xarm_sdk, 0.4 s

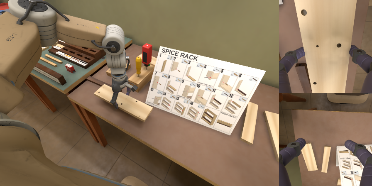R 330 -257 334, 0 0 -100, 0 100 0, 70, tips 0 -44 146, 0 43 147. L 403 328 74, 0 1 -100, -100 1 0, 72, tips 0 48 146, 0 -41 146. Base. Camera 90 42 586, 57 35 -74, 52 -86 0
right.set_servo_cartesian([330.4, -256.7, 333.6, -179.9, -0.1, -180.0])
right.set_gripper_position(472)
right.move_thumb(0.0, -43.9, 146.1)
right.move_index(0.0, 42.8, 146.8)
left.set_servo_cartesian([403.3, 328.5, 74.0, -179.8, 0.4, -90.6])
left.set_gripper_position(488)
left.move_thumb(0.0, 47.7, 145.8)
left.move_index(0.0, -41.2, 146.2)
base.move(0.0, 0.0, 0.0)

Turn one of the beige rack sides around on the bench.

right.set_gripper_position(475)
right.move_thumb(0.0, -44.0, 145.2)
right.move_index(0.0, 43.1, 146.8)
left.set_servo_cartesian([403.9, 328.3, 74.4, -179.6, 0.6, -90.4])
left.set_gripper_position(389)
left.move_thumb(0.0, 1.2, 132.6)
left.move_index(0.0, 19.3, 117.3)
base.move(-0.1, 0.1, 0.0)
